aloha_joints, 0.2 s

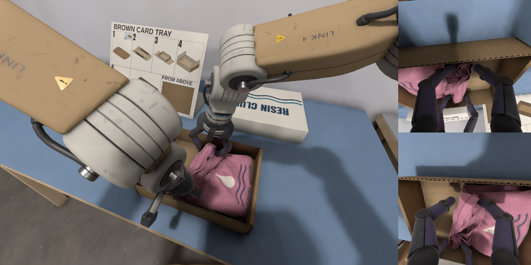R joints 121 -4 -119 84 -53 22 -67, 446 -24 845, 14 13 -98, -34 -92 -17, 43, tips 0 -27 146, 0 33 147. L joints 125 -5 -106 124 -67 0 106, 323 49 843, 31 -5 -95, 35 93 7, 38, tips 0 26 146, 0 -28 147. Torso joints 375. Base. Head 0 45. Camera 117 0 1245, 70 0 -71, 0 -100 0
[2.180, -0.084, -1.847, 2.163, -1.168, -0.006, 1.854, 0.30, 0.000, 0.026, 0.146, 0.000, -0.028, 0.147, 2.109, -0.067, -2.083, 1.467, -0.928, 0.378, -1.172, 0.34, 0.000, -0.027, 0.146, 0.000, 0.033, 0.147, 0.375, 0.000, 0.000, 0.000, 0.002, 0.786]

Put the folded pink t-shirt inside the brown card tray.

[2.193, -0.079, -1.846, 2.170, -1.180, 0.007, 1.851, 0.33, 0.000, 0.030, 0.146, 0.000, -0.029, 0.146, 2.109, -0.056, -2.071, 1.470, -0.915, 0.367, -1.169, 0.34, 0.000, -0.030, 0.146, 0.000, 0.030, 0.147, 0.375, 0.000, 0.000, 0.000, 0.003, 0.786]
